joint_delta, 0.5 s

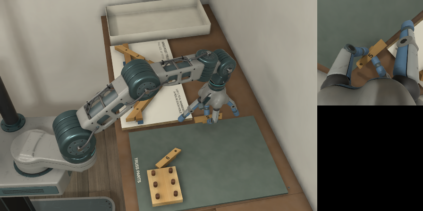R joints 12 -34 51 55 -6 79 -71, 672 159 70, -9 -1 -100, -15 99 0, 16, tips 0 -18 156, 107 0 152, 0 17 157, -110 0 148. Torso joints 583. Base. Camera 472 -750 1115, 1 68 -73, 100 -3 -2

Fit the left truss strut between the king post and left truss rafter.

R495507495495494510505485t500513493i500500500m500476486r508500505 B500500500
